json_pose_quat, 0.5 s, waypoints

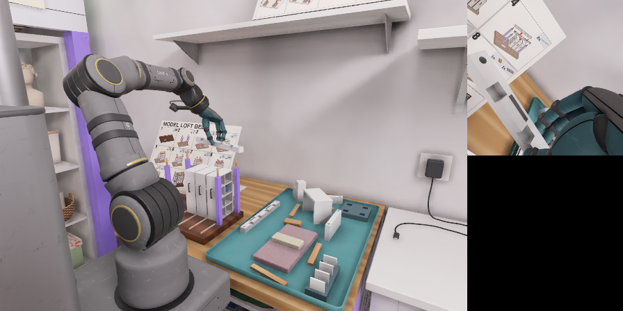R 476 159 248, -7 -20 -98, 97 -22 -2, 15, tips 13 26 105, 20 53 106, 5 52 106. Base. Camera -245 -390 438, 80 54 -26, 55 -83 -2
{"arm": {"position": [0.476, 0.159, 0.248], "rotation": [0.056, 0.776, 0.621, -0.088], "gripper": 0.015, "thumb": [0.013, 0.026, 0.105], "index": [0.020, 0.053, 0.106], "middle": [0.005, 0.052, 0.106]}, "base": [0.000, 0.000, 0.000]}

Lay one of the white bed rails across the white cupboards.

{"arm": {"position": [0.467, 0.186, 0.224], "rotation": [0.069, 0.697, 0.710, -0.079], "gripper": 0.000, "thumb": [0.013, 0.031, 0.103], "index": [0.020, 0.051, 0.105], "middle": [0.005, 0.049, 0.105]}}
